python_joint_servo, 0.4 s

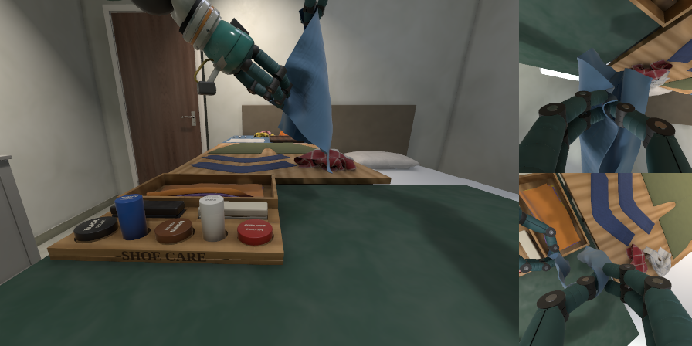R joints 127 52 -58 75 85 -96 75, 630 -96 1179, 46 14 -88, 83 -40 38, 0, tips 0 -8 145, 12 5 145, -12 6 145. L joints 117 62 -84 104 -87 27 101, 583 -36 1028, 39 -74 -55, 88 47 -1, 0, tips 0 9 145, 12 -6 145, -12 -6 145. Torso joints 409. Base. Head 0 15. Camera 193 0 986, 97 0 -26, 0 -100 0
right.servo_j([2.216, 0.900, -1.019, 1.314, 1.485, -1.673, 1.307])
right.gripper.move(0.000)
right.move_thumb(0.000, -0.008, 0.145)
right.move_index(0.012, 0.005, 0.145)
right.move_middle(-0.012, 0.006, 0.145)
left.servo_j([2.041, 1.082, -1.471, 1.821, -1.516, 0.473, 1.760])
left.gripper.move(0.000)
left.move_thumb(0.000, 0.009, 0.145)
left.move_index(0.012, -0.006, 0.145)
left.move_middle(-0.012, -0.006, 0.145)
torso.move(0.409)
base.move(0.000, 0.000, 0.000)
head.move(-0.001, 0.262)

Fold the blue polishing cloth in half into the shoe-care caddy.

right.servo_j([2.207, 0.899, -1.006, 1.334, 1.482, -1.680, 1.512])
right.move_thumb(0.000, -0.007, 0.144)
right.move_index(0.012, 0.004, 0.144)
right.move_middle(-0.012, 0.004, 0.144)
left.servo_j([2.046, 1.113, -1.444, 1.812, -1.418, 0.547, 1.662])
left.move_thumb(0.000, 0.007, 0.145)
left.move_index(0.012, -0.005, 0.144)
left.move_middle(-0.012, -0.005, 0.144)
